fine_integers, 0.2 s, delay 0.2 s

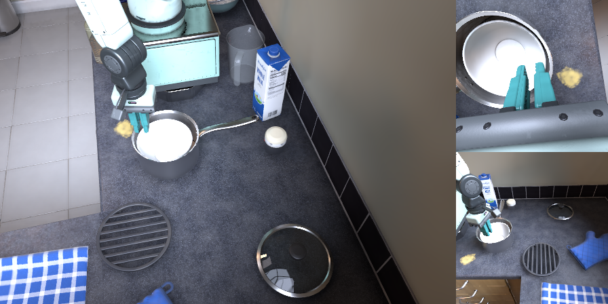R 291 -125 133, 1 0 -100, -25 -97 0, 13. Camera 975 -74 884, -58 15 -80, 24 97 1
29056,-12494,13295,31147,-3962,221,1285

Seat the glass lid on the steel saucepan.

36365,-6144,13432,31034,-3320,2127,6421
